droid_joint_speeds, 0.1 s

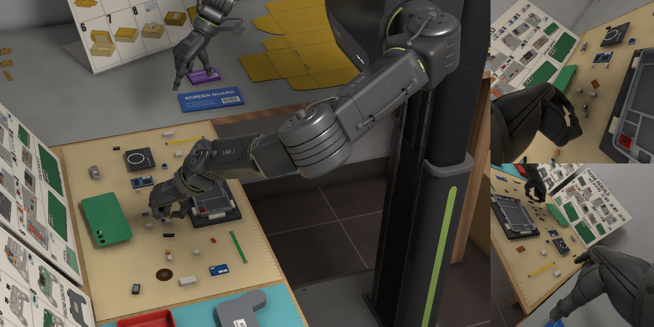R joints 70 86 -96 135 44 -43 45, 394 -269 133, 0 0 -100, 93 37 0, 61, tips 13 -11 103, 13 89 104, 5 37 62, -9 34 56, -18 32 50. L joints 82 31 -120 94 36 -32 70, 538 73 29, 0 -1 -100, -86 51 -1, 2, tips 14 -29 90, 15 -49 91, 5 -36 58, -8 -34 52, -17 -34 47. Torso joints 818. Base. Camera 749 1248 1084, -24 -75 -61, -95 31 0

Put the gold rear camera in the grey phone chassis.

[0.00, 0.00, 0.00, -0.01, 0.01, 0.01, -0.01, 0.25, 0.000, 0.000, 0.000, 0.000, 0.000, 0.000, 0.000, 0.000, 0.000, 0.000, 0.000, 0.000, 0.000, 0.000, 0.000, -0.49, 0.20, 0.44, 0.49, -0.90, -0.74, 0.88, 1.00, 0.000, 0.000, 0.000, 0.000, 0.000, 0.000, 0.000, 0.000, 0.000, 0.000, 0.000, 0.000, 0.000, 0.000, 0.000, 0.000, 0.000, 0.000, 0.00]
